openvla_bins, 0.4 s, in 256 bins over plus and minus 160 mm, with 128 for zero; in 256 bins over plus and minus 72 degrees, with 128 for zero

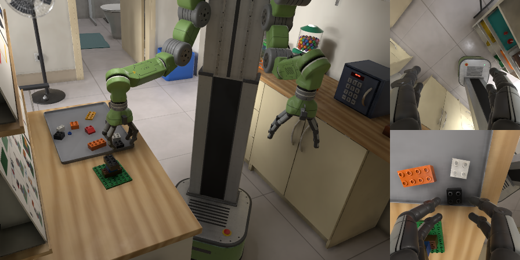R -286 45 1288, -8 85 53, 82 -25 51, 53, tips 19 -34 147, 18 35 147, -18 35 147, -18 -35 147. L 325 23 1102, -7 85 53, -96 -20 18, 126, tips 18 74 147, 18 -74 147, -18 -74 147, -18 74 147. Base. Camera 781, 7 -85 -53

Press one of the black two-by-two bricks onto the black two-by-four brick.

127 140 135 129 128 128 73 128 133 128 128 124 128 128 124 128 128 133 128 128 128 128 128 128 128 255 128 128 128 128 128 128 128 128 128 128 128 128 128 128 128
